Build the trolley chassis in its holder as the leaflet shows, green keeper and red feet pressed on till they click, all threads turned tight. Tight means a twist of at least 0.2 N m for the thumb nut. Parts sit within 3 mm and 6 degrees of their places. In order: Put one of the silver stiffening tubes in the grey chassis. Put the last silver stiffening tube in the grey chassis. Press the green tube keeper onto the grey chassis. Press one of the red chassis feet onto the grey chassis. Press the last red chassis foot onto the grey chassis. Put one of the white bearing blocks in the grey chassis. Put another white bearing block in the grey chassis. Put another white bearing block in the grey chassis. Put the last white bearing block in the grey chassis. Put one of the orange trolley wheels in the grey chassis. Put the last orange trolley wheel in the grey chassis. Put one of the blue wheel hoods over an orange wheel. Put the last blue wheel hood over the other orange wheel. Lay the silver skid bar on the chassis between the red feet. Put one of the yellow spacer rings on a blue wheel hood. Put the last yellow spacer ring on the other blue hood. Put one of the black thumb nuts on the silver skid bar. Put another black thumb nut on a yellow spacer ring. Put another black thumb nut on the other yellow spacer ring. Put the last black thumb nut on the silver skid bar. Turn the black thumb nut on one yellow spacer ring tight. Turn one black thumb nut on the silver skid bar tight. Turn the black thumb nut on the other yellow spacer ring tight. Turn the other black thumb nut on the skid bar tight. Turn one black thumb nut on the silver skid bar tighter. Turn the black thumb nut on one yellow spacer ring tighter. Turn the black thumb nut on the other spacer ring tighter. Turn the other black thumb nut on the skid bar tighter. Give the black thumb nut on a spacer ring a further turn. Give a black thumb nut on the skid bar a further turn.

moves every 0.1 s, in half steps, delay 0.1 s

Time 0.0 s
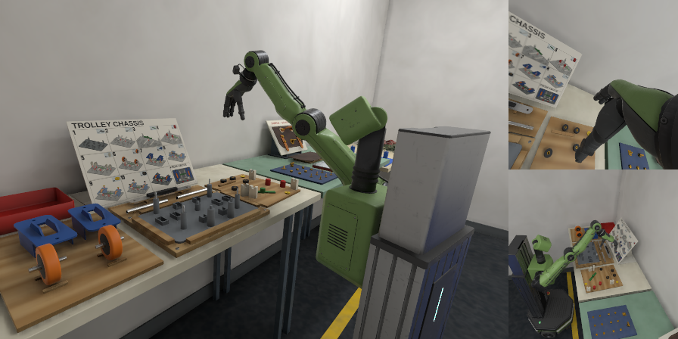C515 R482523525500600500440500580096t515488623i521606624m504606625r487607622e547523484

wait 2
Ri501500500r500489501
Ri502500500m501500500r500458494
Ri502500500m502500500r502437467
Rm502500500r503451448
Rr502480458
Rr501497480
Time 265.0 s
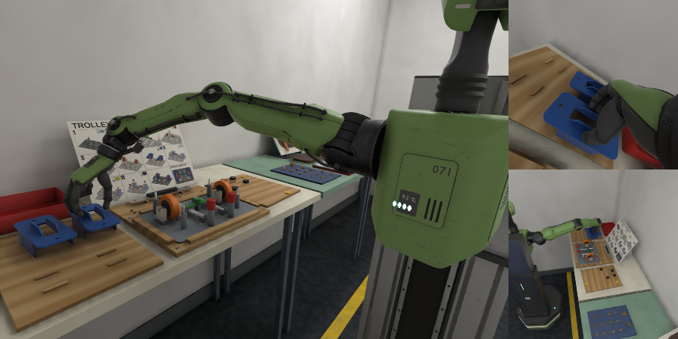C515 R397581423502600497434500425049t515515624i524579625m506579625r490540566e478510438

hold
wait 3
Rt500507500i499495500m500495500
hold
Ri500495500m500495500
Rt500504500i500495500m500495500
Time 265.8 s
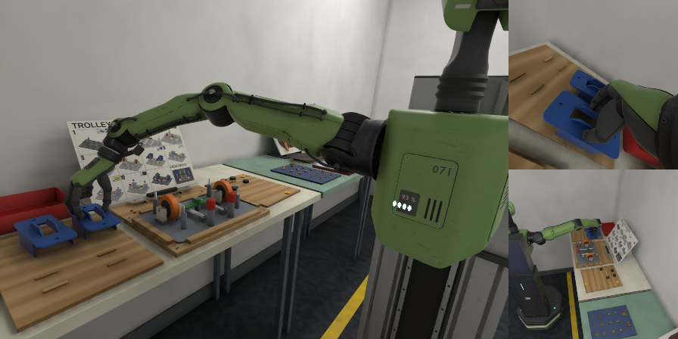C515 R397582423502600498433500425038t515521624i523574625m506574625r490540566e478510438

Rt500504500i500495500m500495500
Rt500504500i500495500m500495500
Rt501504499i500498500m500498499
Rt501515496i499494498m500493497r500500498
Rt502525492i499489497m500489495r500500497
Rt503528491i499487496m500487495r500500497
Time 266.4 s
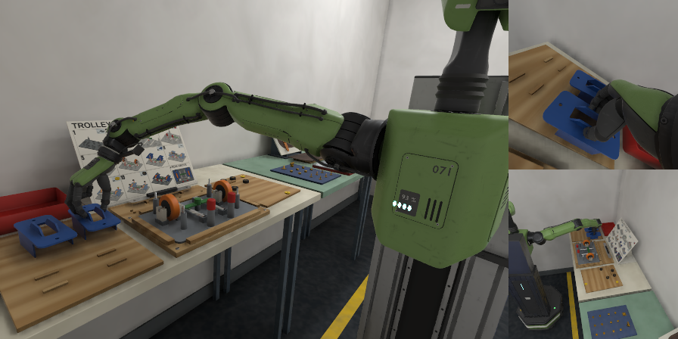C515 R397582423502600498433500425031t515524624i524571625m506570625r490540565e478510438

R500486500500498500500i499486496m499486495r500500497
R500466500497494499500r500500497
R499442498497492497500
R499424498496492495500i498487497r500501497
R504412492496490495500
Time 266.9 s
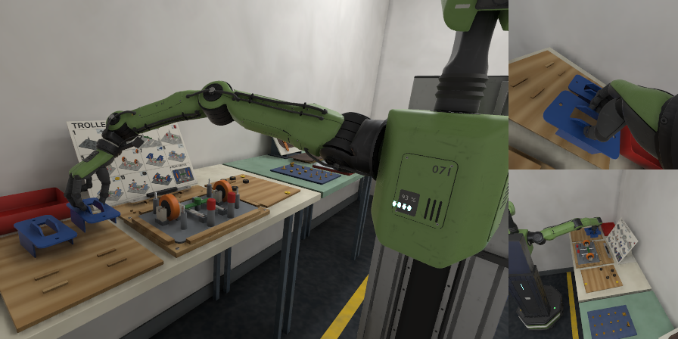C515 R397573423504600496437499423030t515525624i524570625m506570625r490541560e477507436

R511408483496486495500
R520420463494480496500r500501498
R534442441490472495500
R543462426490466495500
R549476420490464495500
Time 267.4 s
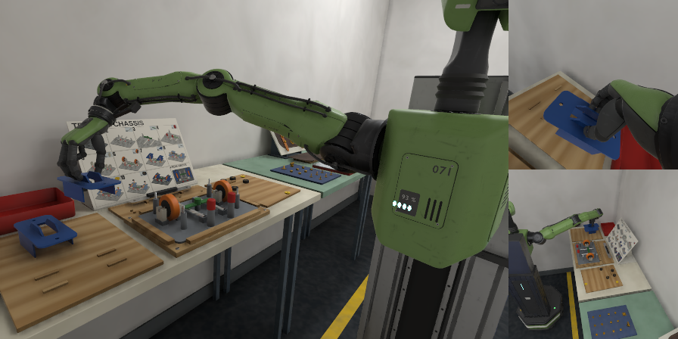C515 R402553413509599490453496412030t515525624i524570625m506570625r490542557e478500433

R555486418490464495500
R558492419490466497500
R561498422490466497500
R564502425491468499500
R565506429493470498500
